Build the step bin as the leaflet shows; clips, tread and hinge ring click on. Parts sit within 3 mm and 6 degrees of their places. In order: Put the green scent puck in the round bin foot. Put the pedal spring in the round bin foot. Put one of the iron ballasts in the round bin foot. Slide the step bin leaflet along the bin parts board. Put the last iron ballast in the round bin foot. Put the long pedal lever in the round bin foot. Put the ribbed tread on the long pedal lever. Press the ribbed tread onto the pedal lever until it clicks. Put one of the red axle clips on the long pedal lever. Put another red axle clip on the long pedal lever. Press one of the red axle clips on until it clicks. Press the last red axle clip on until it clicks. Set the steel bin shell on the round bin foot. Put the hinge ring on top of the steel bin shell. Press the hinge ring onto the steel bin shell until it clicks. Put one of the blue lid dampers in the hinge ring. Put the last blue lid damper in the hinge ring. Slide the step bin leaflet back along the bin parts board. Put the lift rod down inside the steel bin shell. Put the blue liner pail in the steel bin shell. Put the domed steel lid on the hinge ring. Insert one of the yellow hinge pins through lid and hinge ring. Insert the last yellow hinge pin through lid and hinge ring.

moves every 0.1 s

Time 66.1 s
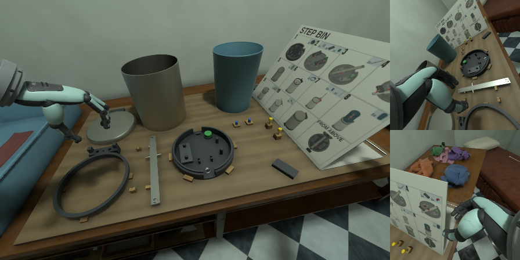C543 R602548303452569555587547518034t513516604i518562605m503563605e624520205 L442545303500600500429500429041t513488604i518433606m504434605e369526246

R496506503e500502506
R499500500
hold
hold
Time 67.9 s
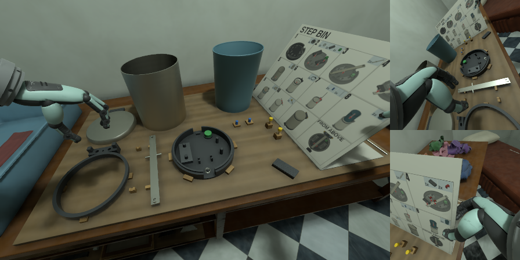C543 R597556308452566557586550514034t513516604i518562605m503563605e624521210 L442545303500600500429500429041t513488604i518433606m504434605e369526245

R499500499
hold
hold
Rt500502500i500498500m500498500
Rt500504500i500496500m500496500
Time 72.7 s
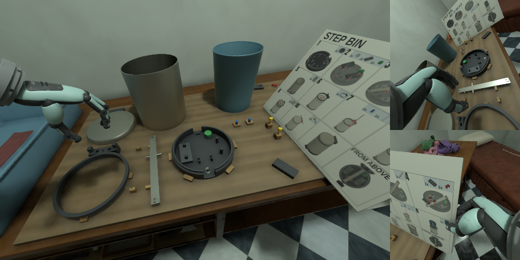C543 R601556282452567557586549514004t513530604i518546605m503546605e623524182 L442545303500600500429500429041t513488604i518433606m504434605e369526246

Rt500489500i500513500m500513500
Rt500489500i500513500m500513500
Rt500493500
hold
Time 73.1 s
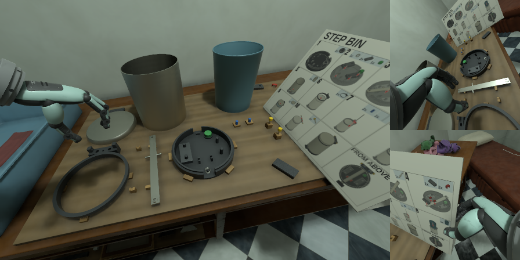C543 R601556282452567557586549514026t513520604i518558605m503558605e623524182 L442545303500600500429500429041t513488604i518433606m504434605e369526246

hold
hold
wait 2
R505489493
R509482488
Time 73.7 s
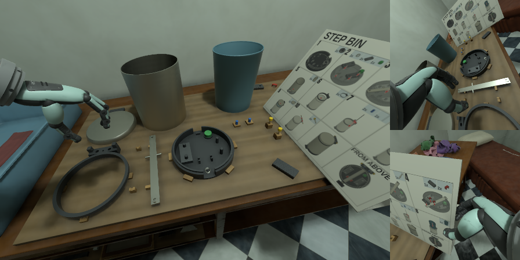C543 R602555281452567557586549514030t513518604i518561605m503561605e623524181 L442545303500600500429500429041t513488604i518433606m504434605e369525245

R510484489501500500500
R509488492
R508491493501500500500
R510492493502500499500
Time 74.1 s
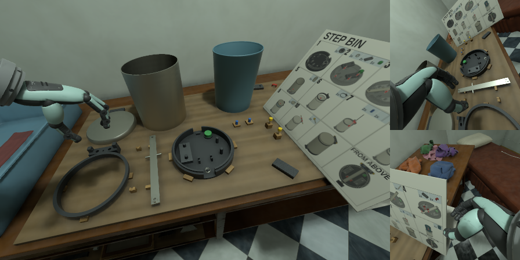C543 R606550278452566558586549515030t513518604i518561605m503561605e621525176 L442545303500600500429500429041t513488604i518433606m504434605e369526246

R515492493504500498500
R520494492505500499500
R523496492506500499500e496507486
R525495492507500498500e496508486
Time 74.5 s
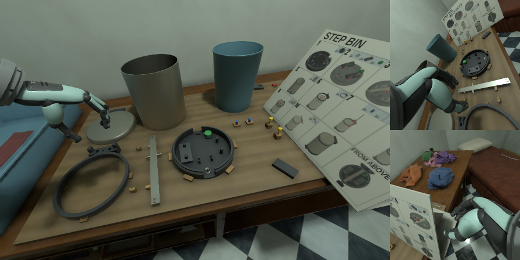C543 R615547274453563562587546519030t513518604i518561605m503561605e619527170 L442545303500600500429500429041t513488604i518433606m504434605e369526246

R534494490509500497500e494508483
R543493487510500497500e493510481
R547492485511500497500e493511484
R547492486512501497500e495511488
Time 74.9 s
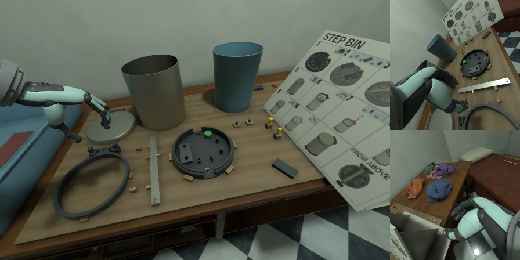C543 R633545270455554571588539526030t513518604i518561605m503561605e616532162 L442545303500600500429500429041t513488604i518433606m504434605e369526246

R545493487511501497500e497511492
R541493487510500497500e499510496
R532494490509500497500e501510499
R522495493507501498500
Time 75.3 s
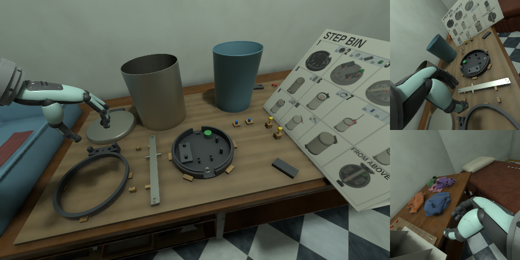C543 R650542265457546578590532531030t513518604i518561605m503561605e615536159 L442545303500600500429500429041t513488604i518433606m504434605e369525246

R511497495
hold
R499498500
hold
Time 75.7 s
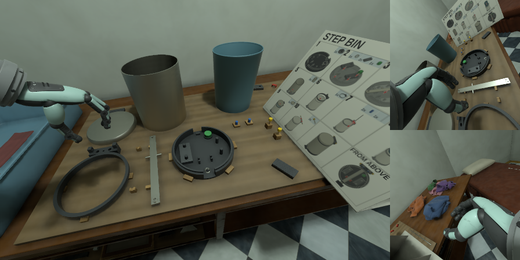C543 R654542264458542580590530531030t513518604i518561605m503561605e615537159 L442546303500600500429500429041t513488604i518433606m504434605e369526246

hold
hold
R498498499
hold
hold
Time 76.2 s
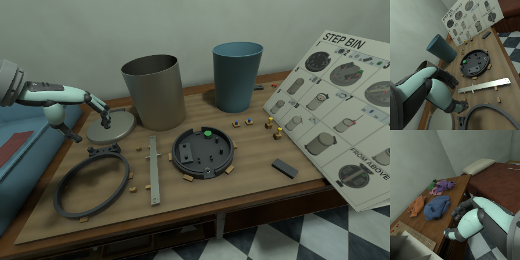C543 R654542264458543580590530531030t513518604i518561605m503561605e615537159 L442546303500600500429500429041t513488604i518433606m504434605e369526246

R499498499
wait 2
R499498499501500500500
R498495500502500502500
R496491502504500505500
R494486504508501508500e501498502
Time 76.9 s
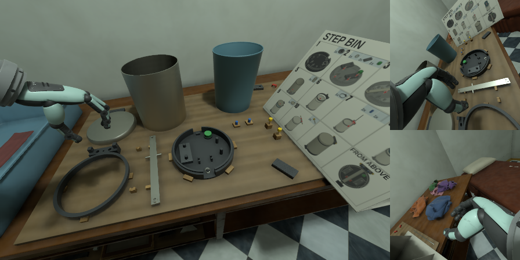C543 R653541265457540581589531532030t513518604i518561605m503561605e616538159 L442546303500600500429500429041t513488604i518433606m504434605e369526246

R492481506511501512500e500495501
R490475506513501516500e500495501
R490470506515502520500e500496501
R491465506518502525500e500496501
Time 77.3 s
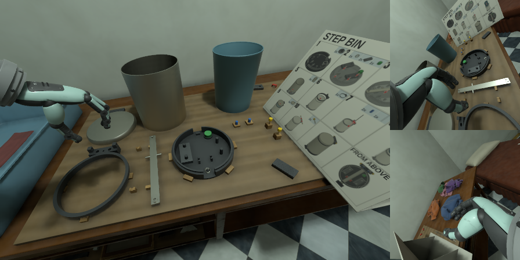C543 R649529268453511588581546538030t513518604i518561605m503561605e615536159 L442545303500600500429500429041t513488604i518433606m504434605e369526246

R492460505520502529500e500495501
R495456503521503532500e500494501
R499454501522503536500e500494501
R503454498523503540500e500494502
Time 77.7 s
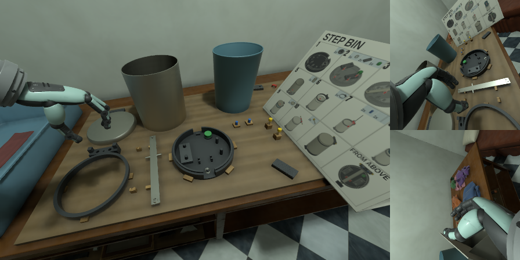C543 R648509270464461585554565553030t513518604i518561605m503561605e615533159 L443546303500600500429500429041t513488604i518433606m504434605e369526246

R509456494523502544500e500494502
R515459492523502547500e500494502
R519464490523502550500e500494502
R522473490522501553500e500494503
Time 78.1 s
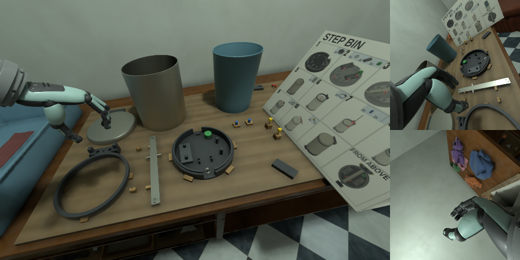C543 R656490267510424564507565576030t513518604i518561605m503561605e614530159 L443546303500600500429500429041t513488604i518433606m504434605e369526246

R524482490521500555500e500493503
R524492492519499556500
R521502494518498557500
R516510496516498558500e501496504
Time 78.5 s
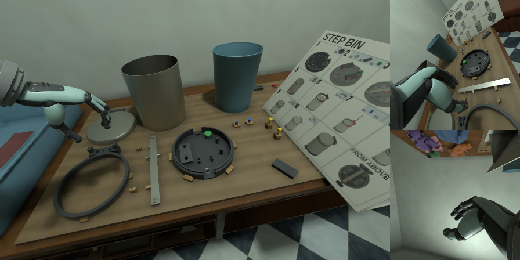C543 R668488263571444543465525590030t513518604i518561605m503561605e614527160 L443546303500600500429500429041t513488604i518433606m504434605e369526246

R510518499514498557500e500493504
R504523501512498556500e500492504
R501523499511499554500e500493504
R499521497509501552500e500493504
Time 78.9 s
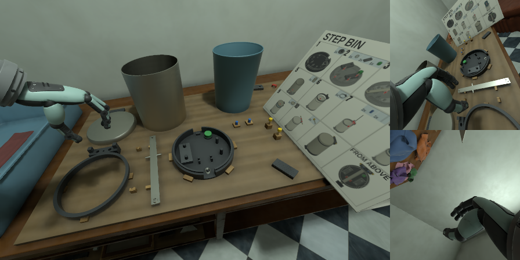C543 R672500263591510540464473589030t513518604i518561605m503561605e614524161 L442546303500600500429500429041t513488604i518433606m504434605e369526246

R495519496507501549500
R489516497506501546500
R484513499505500542500
R480510499504499538500
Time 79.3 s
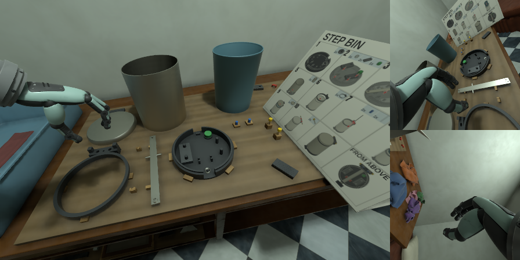C543 R667510262565563543494449586030t513518604i518561605m503561605e613521162 L442546303500600500429500429041t513488604i518433606m504434605e369526246

R478507499503498534500
R478503500503497529500e499494503
R479500500502497524500
R482499499501498520500
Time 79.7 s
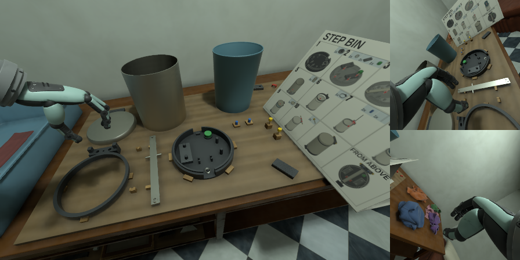C543 R657513263529583547516447583030t513518604i518561605m503561605e613519163 L442546303500600500429500429041t513488604i518433606m504434605e369526246

R486499499500498515500
R490498499500498510500
R494498499501499506500
hold
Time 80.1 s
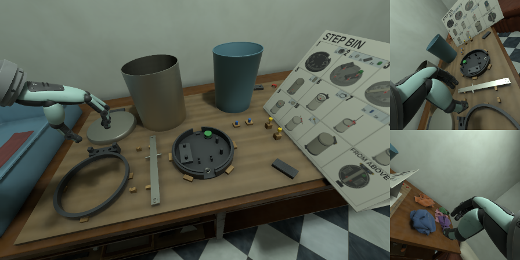C543 R652513263514587548522450584030t513518604i518561605m503561605e613519163 L442546303500600500429500429041t513488604i518433606m504434605e369526246

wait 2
R499498499
L501496499t500503500i500498499m500497500
L506481498i500497499m500496500
L512466497
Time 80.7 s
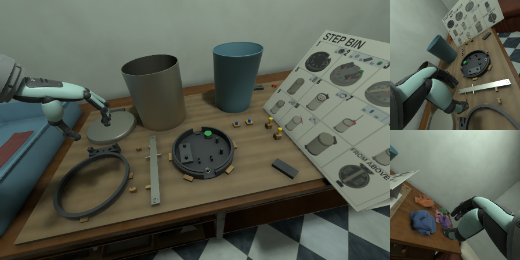C543 R651513263513586549523450583030t513518604i518561605m503561605e613519163 L444542303500600500429500429044t512489604i518432605m504432605e370525248

L518458497i500498500
L523456496
L526456497
L528458500500499500500e527474530
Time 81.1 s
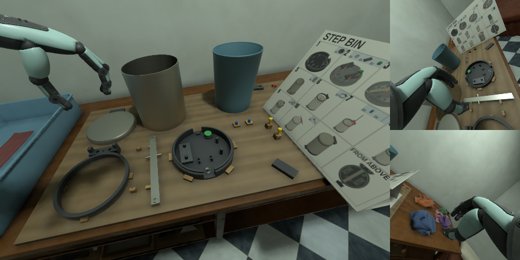C543 R651513263513586548523450583030t513518604i518561605m503561605e613519163 L453524302500600500429500429047t512490604i518430605m504430605e378517261

L533464507500498501500
L537471514501497501500
L540480522502496501500
L540488527503495502500
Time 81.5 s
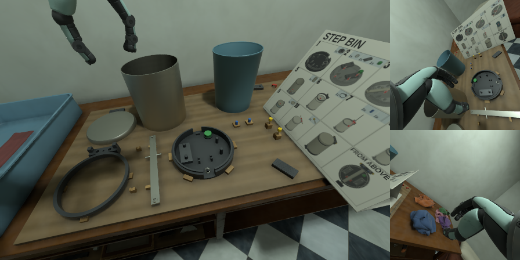C543 R651513263513586548523450583030t513518604i518561605m503561605e612519163 L470511308498600501432499426047t512490604i518430605m504430605e394505273

L538494530503495502500
L537499533502494502500
L536503534502494502500
L536505535503494502500
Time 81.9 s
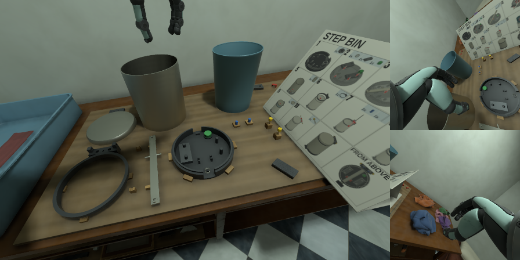C543 R651513262513586548523450583030t513518604i518561605m503561605e612519163 L487510322493600502439498421048t512490604i518430605m504430605e412499283

L534506537503494502500
L532506538503494502500
L530506540504493502500
L526506541504493502500
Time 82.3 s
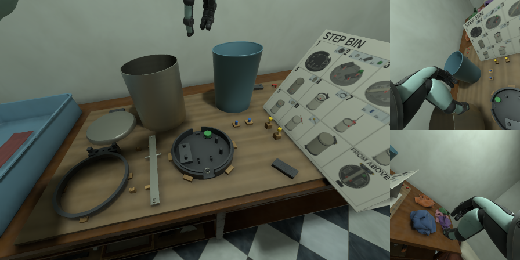C543 R651513262513586548523450583030t513518604i518561605m503561605e612519163 L500512337490599504446498416048t512490604i518430605m504430605e432499289

L516506542503493502500
L506506541503494502500
L499504533503495502500
L496503524503496502500
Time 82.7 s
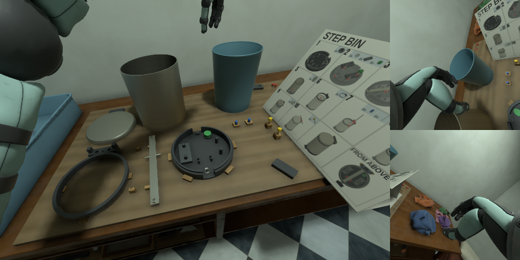C543 R651513262513586548523450583030t513518604i518561605m503561605e612519162 L507514356485599506455499411048t512490604i518430605m504430605e449502291

L496501513
L497500504
hold
L497499499
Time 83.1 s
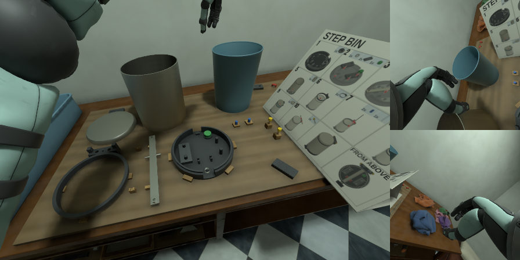C543 R651513262513586549523450583030t513518604i518561605m503561605e612519162 L506515360484598507456500410048t512490604i518430605m504430605e452503292

hold
R499497499e500496502 L498498499
R498491497e498488500 L499491497e506502501
R498484496e498479498 L498482495501500499500e510503502
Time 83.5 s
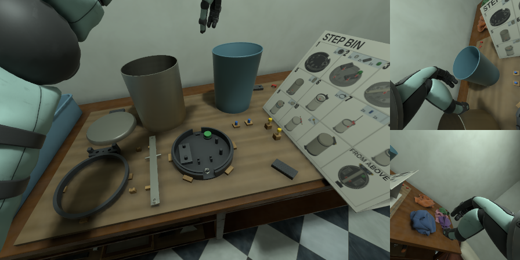C543 R651512262513586548523450583030t513518604i518561605m503561605e611518162 L506515360484598508456500410048t512490604i518430605m504430605e453505292

R498482497e499476498 L497482497e514502501
R498488500e501480501 L498491500e517505501
R499498503e502490503 L499502502499500501500e515511502
Re502498504 Le510509502
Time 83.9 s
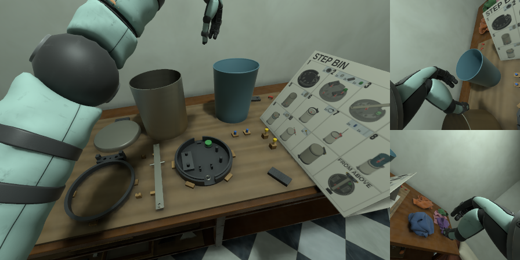C540 R652516267513586549523450583030t513518604i518561605m503561605e612518166 L508518365485599508456500410048t512490604i518430605m504430605e459515298

hold
R499497499500500500500
hold
B501499500
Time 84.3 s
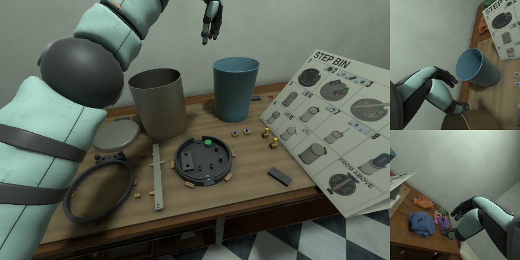C541 R652516267513587548523450584030t513518604i518561605m503561605e612517165 L508518365484598507456500410048t512490604i518430605m504430605e460515297

L498499498 B504494503
B509486507
B515477510
B521469513
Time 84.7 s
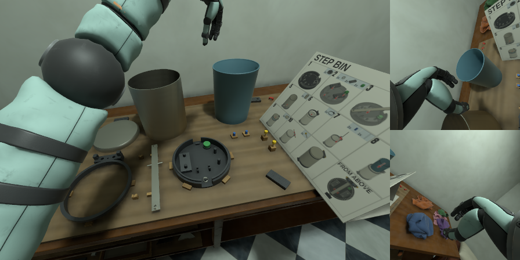C540 R653515267514587548523450583030t513518604i518561605m503561605e613517166 L508518365485599508456500410048t512490604i518430605m504430605e462515298

B527462517
B531457520
B533452522
B536449523
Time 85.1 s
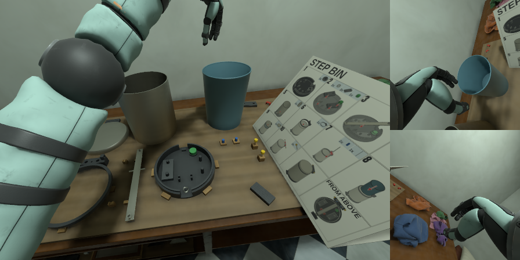C541 R653516267513587548523450584030t513518604i518561605m503561605e612517166 L508519365484598508456500410048t512490604i518430605m504430605e460515298

B538447524
B538446524
B537447524
B535450523
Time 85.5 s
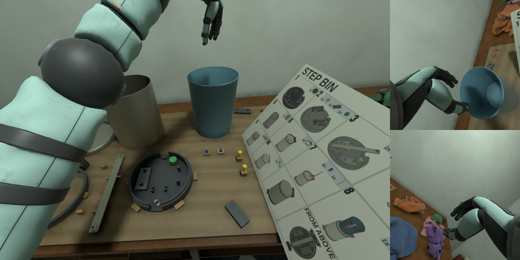C541 R653516267513587548523450584030t513518604i518561605m503561605e611517165 L508518365484598508456500410048t512490604i518430605m504430605e459515298

R496496498 B532454521
B528459519
B524465516
B519472513
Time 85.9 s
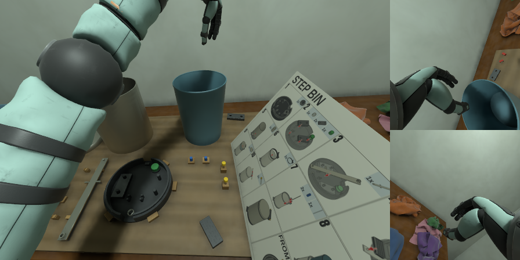C541 R652516266513587548523450584030t513518604i518561605m503561605e610517165 L507518365484598508456500410048t512490604i518430605m504430605e458515297

B514480509
B508488505
hold
hold
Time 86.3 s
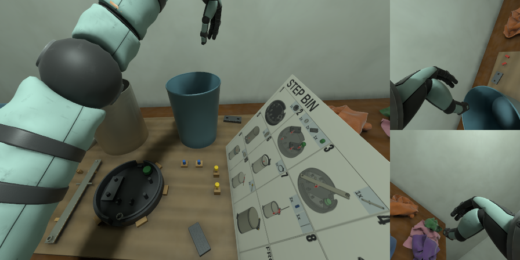C541 R652516266513587548523450584030t513518604i518561605m503561605e610517164 L507518365484598507456500410048t512490604i518430605m504430605e458515297

B501500500
B502498501
B502497502
B502496502
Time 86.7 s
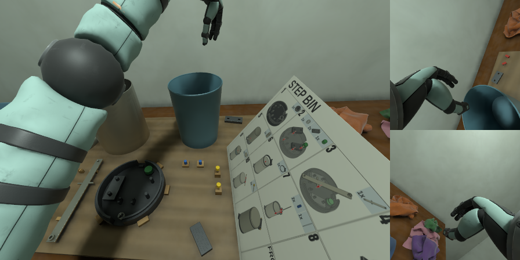C541 R653516267513587548523450584030t513518604i518561605m503561605e612517165 L508518365484598508456500410048t512490604i518430605m504430605e460515298

B503495502
B504494502
B504494503
B504494503
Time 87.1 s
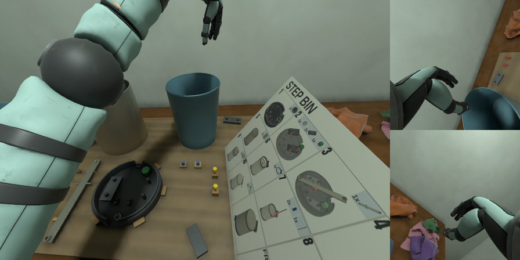C541 R652516267513587548523450583030t513518604i518561605m503561605e612517165 L508518365484598508456500410048t512490604i518430605m504430605e460515298

B505493503
B506492503
B505492504
B505492504
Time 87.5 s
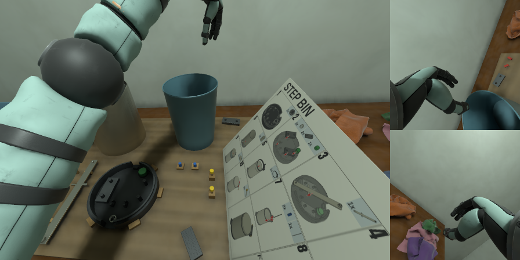C541 R652516267513587548523450584030t513518604i518561605m503561605e611517165 L508518365484598508456500410048t512490604i518430605m504430605e460515297

B506491504
B506491504
B506492504
B506492504
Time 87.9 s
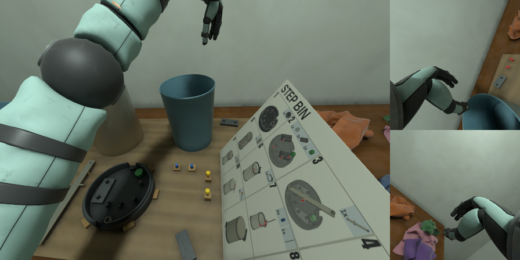C541 R652516267513587548523450584030t513518604i518561605m503561605e611517165 L508518365484598508456500410048t512490604i518430605m504430605e460515298

B506491504
B505491503
B505492503
B505493504
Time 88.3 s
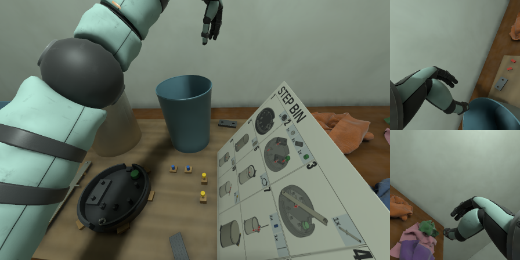C541 R652516267513587548523450584030t513518604i518561605m503561605e612517166 L508518365484598508456500410048t512490604i518430605m504430605e460515298

B505493504
B505493503
B505493502
B504494502
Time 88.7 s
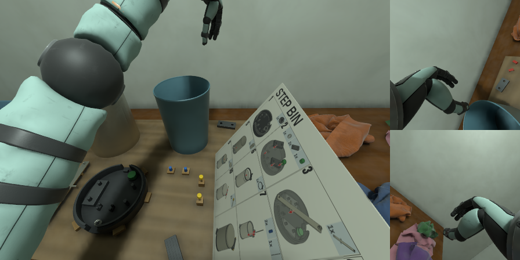C541 R652516267513587548523450584030t513518604i518561605m503561605e612517165 L508518365484598508456500410048t512490604i518430605m504430605e460515298

B503495502
B502496502
B502497502
B502498501
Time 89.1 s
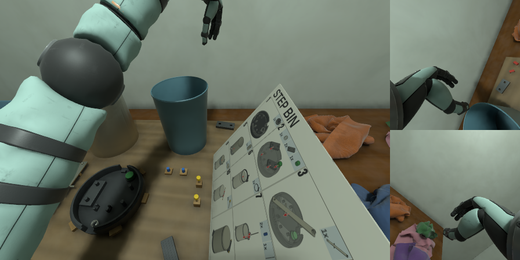C541 R652516267513587548523450584030t513518604i518561605m503561605e611517165 L508518365484598508456500410048t512490604i518430605m504430605e459515298

B501498501
hold
hold
B501500500
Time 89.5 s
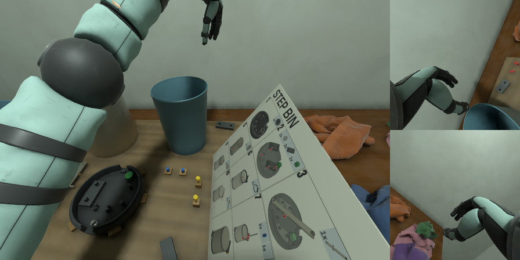C541 R652516266513587548523450584030t513518604i518561605m503561605e611517165 L508518365484598508456500410048t512490604i518430605m504430605e459515298

hold
B501499500
hold
B501498501
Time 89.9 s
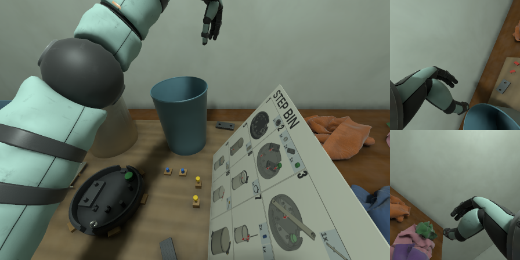C541 R652516267513587548523450584030t513518604i518561605m503561605e612517165 L508518365484598508456500410048t512490604i518430605m504430605e460515297

hold
B501498501
B502498501
B502497501
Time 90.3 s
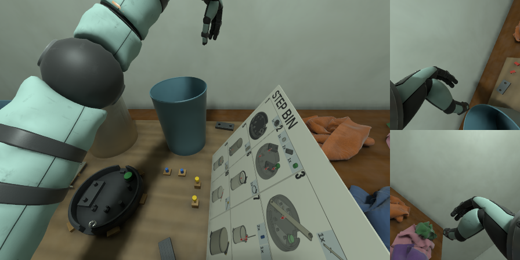C541 R652516267513587548523450583030t513518604i518561605m503561605e612517165 L508518365484598508456500410048t512490604i518430605m504430605e460515298

B502497501
B502497502
B502497502
B502497501
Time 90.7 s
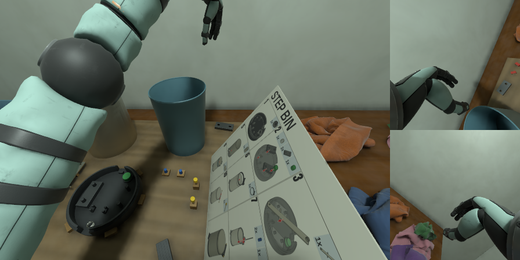C541 R652516267513587548523450584030t513518604i518561605m503561605e611517165 L508518365484598508456500410048t512490604i518430605m504430605e460515298

B502496501
B503496502
B503496502
B503496502
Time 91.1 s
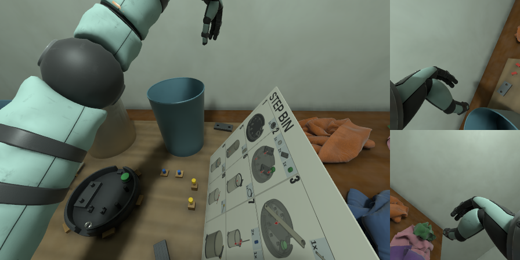C541 R652516267513587548523450584030t513518604i518561605m503561605e612517165 L508518365484598508456500410048t512490604i518430605m504430605e460515298

B500500500
hold
hold
hold
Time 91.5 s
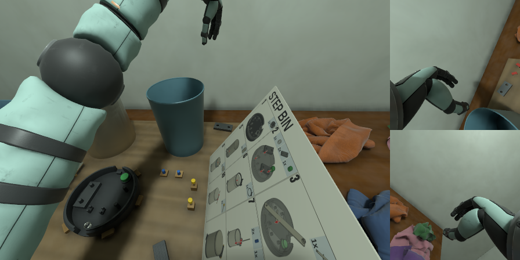C541 R652515266513587548523450583030t513518604i518561605m503561605e612517165 L508518365484598508456500410048t512490604i518430605m504430605e460515298

hold
hold
hold
hold
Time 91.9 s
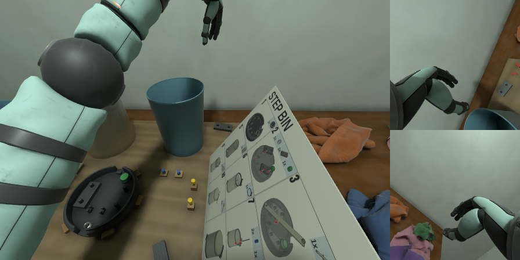C541 R652516267513587548523450584030t513518604i518561605m503561605e611517165 L508518365484598508456500410048t512490604i518430605m504430605e460515297

hold
hold
hold
hold
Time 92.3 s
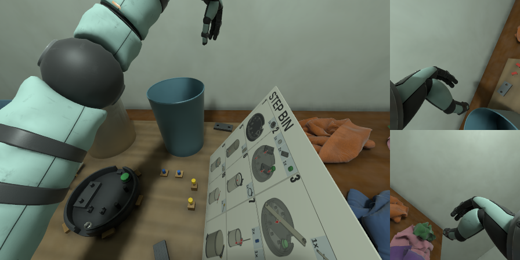C541 R652516267513587548523450584030t513518604i518561605m503561605e612517165 L508518365484598508456500410048t512490604i518430605m504430605e460515298

hold
hold
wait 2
B499501500
B498503499
